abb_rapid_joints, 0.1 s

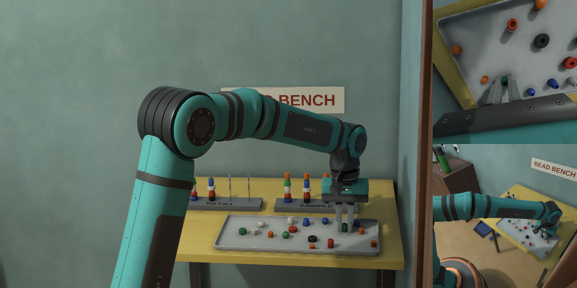R joints 52 17 96 0 67 -34, 519 -581 18, 0 0 -100, 31 95 0, 13. Camera -1025 -99 757, 95 -11 -30, -13 -99 -5
MoveAbsJ [51.7,16.7,96.1,0.0,67.1,-33.9], vmax, fine, tool0;
g_MoveTo 13.3;

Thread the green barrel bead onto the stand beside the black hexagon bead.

MoveAbsJ [51.7,16.5,95.8,0.0,67.6,-33.9], vmax, fine, tool0;
g_MoveTo 9.8;
